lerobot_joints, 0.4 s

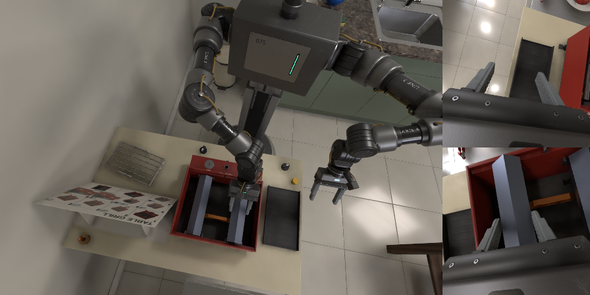R joints 89 -7 -110 73 -59 -30 -20, 641 60 147, 58 9 -81, 15 -99 0, 56. L joints 112 48 -126 132 -65 -36 -1, 512 343 226, 56 10 -82, 18 -98 0, 77. Torso joints 848. Base. Camera 827 7 1027, -43 -11 -90, -33 94 5
{"right_j1.pos": 88.8, "right_j2.pos": -6.9, "right_j3.pos": -109.7, "right_j4.pos": 73.5, "right_j5.pos": -59.0, "right_j6.pos": -29.7, "right_j7.pos": -20.4, "right_grip.pos": 50, "left_j1.pos": 112.4, "left_j2.pos": 48.3, "left_j3.pos": -126.3, "left_j4.pos": 132.3, "left_j5.pos": -65.2, "left_j6.pos": -36.5, "left_j7.pos": -1.2, "left_grip.pos": 70, "t1.pos": 847.8, "forward.pos": 0.0, "left.pos": 0.0, "turn_left.pos": 0.0}

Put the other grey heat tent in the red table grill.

{"right_j1.pos": 87.7, "right_j2.pos": -6.9, "right_j3.pos": -110.4, "right_j4.pos": 73.1, "right_j5.pos": -57.9, "right_j6.pos": -30.5, "right_j7.pos": -20.8, "right_grip.pos": 41, "left_j1.pos": 112.4, "left_j2.pos": 48.2, "left_j3.pos": -126.3, "left_j4.pos": 132.3, "left_j5.pos": -65.3, "left_j6.pos": -36.5, "left_j7.pos": -1.1, "left_grip.pos": 70, "t1.pos": 847.9, "forward.pos": 0.0, "left.pos": 0.0, "turn_left.pos": 0.0}
